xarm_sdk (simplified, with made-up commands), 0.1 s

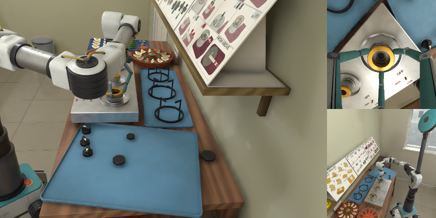R 451 -311 110, 0 0 -100, -94 33 0, 68, tips 0 -41 199, 33 20 199, -36 21 199. Base. Camera -122 -1160 665, 61 59 -53, 72 -69 8
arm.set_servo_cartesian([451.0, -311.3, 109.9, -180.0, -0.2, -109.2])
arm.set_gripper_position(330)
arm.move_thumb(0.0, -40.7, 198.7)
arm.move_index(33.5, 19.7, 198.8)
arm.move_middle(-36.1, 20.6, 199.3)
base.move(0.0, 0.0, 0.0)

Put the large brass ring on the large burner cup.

arm.set_servo_cartesian([450.9, -310.8, 106.3, -179.8, -0.1, -109.1])
arm.set_gripper_position(258)
arm.move_thumb(0.0, -25.4, 196.5)
arm.move_index(15.4, 9.3, 194.4)
arm.move_middle(-15.8, 6.3, 194.3)
base.move(0.0, -0.2, 0.0)
